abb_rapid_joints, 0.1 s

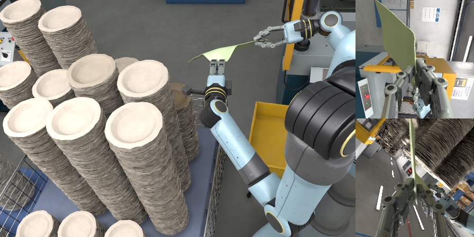R joints 3 -1 115 60 -67 82, 491 -55 1266, 56 80 -22, -66 28 -70, 1. L joints -6 3 116 66 -45 -147, 495 106 1257, 76 -64 -6, 5 -4 100, 1. Torso joints 733. Camera -132 559 1944, 58 -25 -78, -53 -84 -13
T_ROB_R: MoveAbsJ [2.8,-0.8,114.9,59.8,-66.7,81.9], vmax, fine, tool0;
T_ROB_R: g_MoveTo 1.2;
T_ROB_L: MoveAbsJ [-6.4,3.0,116.4,65.6,-44.7,-146.7], vmax, fine, tool0;
T_ROB_L: g_MoveTo 1.2;
Set_torso [733.2];

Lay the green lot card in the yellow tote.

T_ROB_R: g_MoveTo 0.0;
T_ROB_L: MoveAbsJ [-6.3,3.0,116.5,65.5,-44.8,-146.5], vmax, fine, tool0;
T_ROB_L: g_MoveTo 41.2;
